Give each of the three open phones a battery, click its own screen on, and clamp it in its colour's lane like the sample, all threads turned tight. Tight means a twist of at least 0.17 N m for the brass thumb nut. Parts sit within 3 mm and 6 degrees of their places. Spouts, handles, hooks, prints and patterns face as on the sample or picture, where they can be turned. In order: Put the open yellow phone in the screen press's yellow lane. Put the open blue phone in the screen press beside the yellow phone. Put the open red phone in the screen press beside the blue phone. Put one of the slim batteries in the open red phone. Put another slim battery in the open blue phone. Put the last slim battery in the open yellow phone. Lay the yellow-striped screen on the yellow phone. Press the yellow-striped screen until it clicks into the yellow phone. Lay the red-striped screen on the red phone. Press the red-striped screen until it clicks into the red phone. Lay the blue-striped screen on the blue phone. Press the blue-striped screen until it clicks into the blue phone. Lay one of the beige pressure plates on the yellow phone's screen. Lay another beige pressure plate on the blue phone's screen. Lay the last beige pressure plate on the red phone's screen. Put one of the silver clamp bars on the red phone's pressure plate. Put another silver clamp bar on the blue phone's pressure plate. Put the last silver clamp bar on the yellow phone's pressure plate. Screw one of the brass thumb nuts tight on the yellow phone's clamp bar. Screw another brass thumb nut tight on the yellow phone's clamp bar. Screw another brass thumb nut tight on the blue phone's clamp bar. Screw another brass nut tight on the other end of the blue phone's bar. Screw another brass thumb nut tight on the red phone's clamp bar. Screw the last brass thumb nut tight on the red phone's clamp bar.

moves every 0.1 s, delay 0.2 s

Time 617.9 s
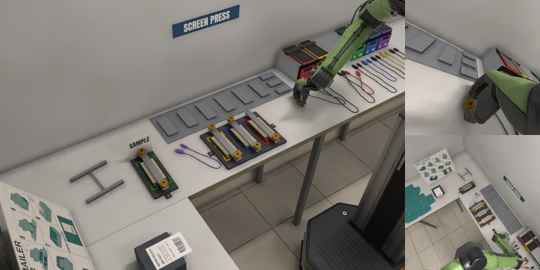C545 R602781581500600500481500598037t514521625i524573625m506573626r490540566e653680580

hold
hold
Rt501506500i500496500m500495500
Rt501507500i500495500
Rt500507500i500495500m500494500
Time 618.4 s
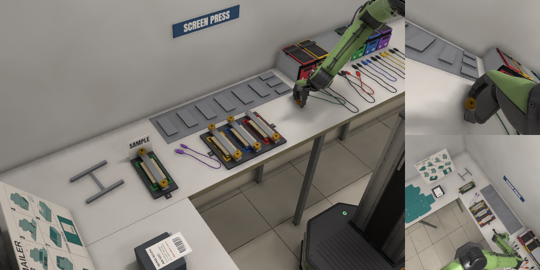C545 R602782581500600500482500598037t514521625i524573625m506573626r490540566e653681579

Rt500506500i499495500m500494500
Rt500505500i500495500m500494500
Rt500501500i500495500m500497500
Rt500500499i500495500m500500499
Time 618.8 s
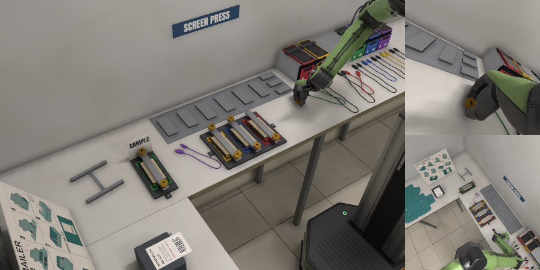C545 R602782581500600500482500598023t515528625i524567625m506566626r490540566e653681579

R500500500500500500500t500505499i499499500m500497499
Rt501511497i499498499m500495498r500500499
Rt501513497i499498499r500500497
Ri500496498m500495498
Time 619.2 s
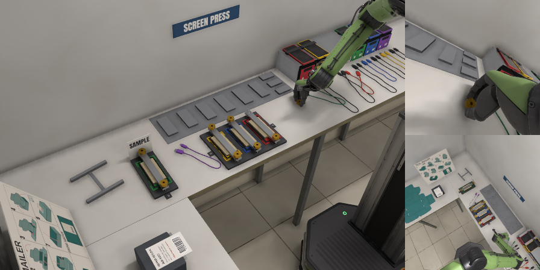C545 R602782581500600500482500598022t515528625i524564626m506565626r490540566e653681579

Rm500494498r500500497
Rt500510498r500500497
Ri499496499
Rr500500497
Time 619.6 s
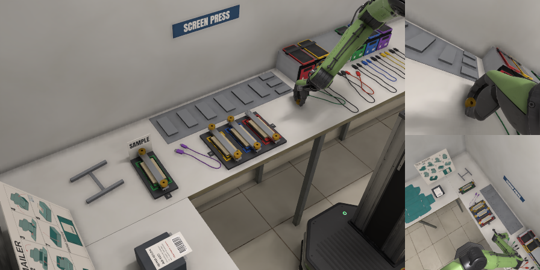C545 R602782581500600500482500598020t515530625i524564625m506565626r490540562e653681579

hold
R500497500r500501497
R500494500e500494500
R500494500e500493499
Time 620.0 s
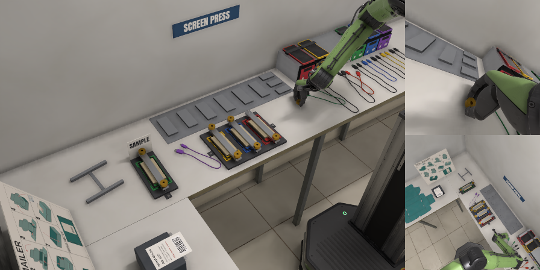C545 R602782581500600500482500598020t515530625i524564625m507565626r490540559e653681579

Rr500501499
hold
hold
hold
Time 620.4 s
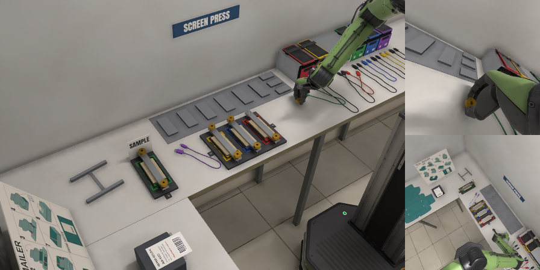C545 R602780581500600500482500598020t515530625i524564625m507565626r490542557e653679579

R499493499
R496486497501498501500
R481483491502495501500
R465484483502492501500
R456488479501491501500
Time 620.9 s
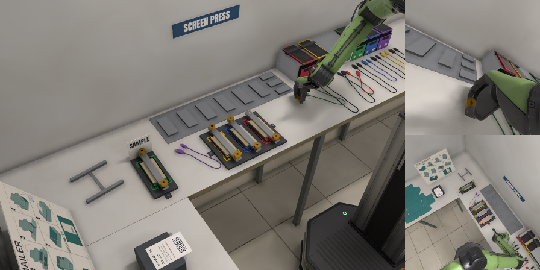C545 R602778580499600501481499598020t515530625i524564625m507565626r490542557e652677581

R453493479501491500500
R452495480501491500500
R453495480501492499500
R453495481501493499500
